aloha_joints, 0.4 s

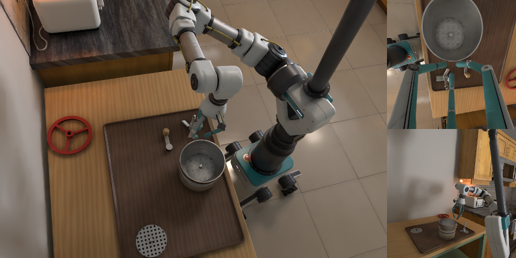R joints 131 42 -89 116 -72 95 -59, 459 -80 171, 16 2 -99, 70 -71 10, 28, tips 0 -21 199, 18 11 200, -18 10 200. Torso joints 179. Camera 817 302 1163, -30 -36 -88, -87 48 11
[2.287, 0.725, -1.554, 2.032, -1.256, 1.652, -1.034, 0.16, 0.000, -0.021, 0.199, 0.018, 0.011, 0.200, -0.018, 0.010, 0.200, 0.179]

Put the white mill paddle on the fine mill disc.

[2.265, 1.030, -1.525, 2.287, -1.338, 1.654, -1.088, 0.16, 0.000, -0.020, 0.199, 0.018, 0.011, 0.200, -0.018, 0.010, 0.199, 0.181]
